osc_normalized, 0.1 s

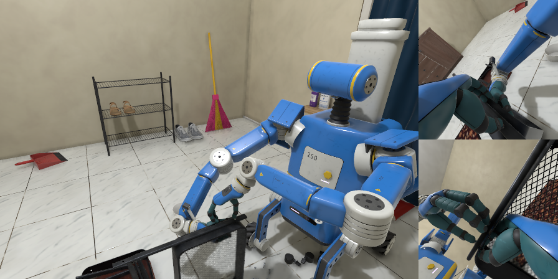R 488 -90 347, -89 37 26, 38 92 0, 7, tips 15 31 125, 16 61 126, 6 45 65. L 513 -107 385, -8 4 -100, -86 50 9, 50, tips 15 -14 124, 22 -79 125, 4 -80 125. Base. Camera 956 411 983, -54 -74 -40, -81 59 0

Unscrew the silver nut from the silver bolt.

[0.000, 0.000, 0.000, 0.000, 0.000, 0.000, 0.87, -0.001, 0.010, 0.003, 0.000, 0.000, 0.000, 0.000, 0.000, 0.007, 0.000, 0.000, 0.000, 0.000, 0.000, 0.000, 0.27, 0.000, 0.000, 0.000, 0.000, 0.000, 0.000, 0.000, 0.000, 0.000, 0.000, 0.000, 0.000]
